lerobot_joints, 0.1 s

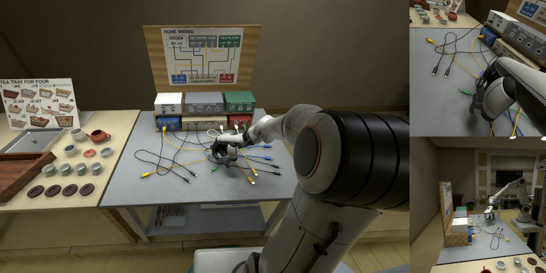R joints 13 7 123 38 57 -95, 521 64 37, -18 24 -95, 81 59 -1, 7, tips 24 46 154, 25 87 157, 9 61 105, -14 57 94, -31 55 85. Torso joints 378. Base. Head -2 42. Camera 25 153 651, 74 -3 -67, -3 -100 0
{"j1.pos": 12.7, "j2.pos": 6.9, "j3.pos": 123.0, "j4.pos": 38.2, "j5.pos": 57.4, "j6.pos": -94.5, "grip.pos": 5, "thumb_x.pos": 24.4, "thumb_y.pos": 45.8, "thumb_z.pos": 154.4, "index_x.pos": 25.0, "index_y.pos": 87.5, "index_z.pos": 157.0, "middle_x.pos": 9.3, "middle_y.pos": 61.2, "middle_z.pos": 105.0, "ring_x.pos": -14.0, "ring_y.pos": 56.7, "ring_z.pos": 93.5, "little_x.pos": -30.7, "little_y.pos": 55.0, "little_z.pos": 84.7, "t1.pos": 377.7, "forward.pos": 0.0, "left.pos": 0.0, "turn_left.pos": 0.0, "pan.pos": -2.0, "tilt.pos": 41.9}

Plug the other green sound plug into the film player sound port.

{"j1.pos": 10.8, "j2.pos": 6.0, "j3.pos": 126.8, "j4.pos": 42.6, "j5.pos": 52.9, "j6.pos": -94.4, "grip.pos": 5, "thumb_x.pos": 23.8, "thumb_y.pos": 46.1, "thumb_z.pos": 154.8, "index_x.pos": 25.1, "index_y.pos": 86.9, "index_z.pos": 157.2, "middle_x.pos": 9.2, "middle_y.pos": 61.4, "middle_z.pos": 105.2, "ring_x.pos": -14.0, "ring_y.pos": 56.4, "ring_z.pos": 93.2, "little_x.pos": -30.4, "little_y.pos": 54.9, "little_z.pos": 84.8, "t1.pos": 377.7, "forward.pos": -0.1, "left.pos": 0.0, "turn_left.pos": 0.0, "pan.pos": -2.0, "tilt.pos": 41.9}
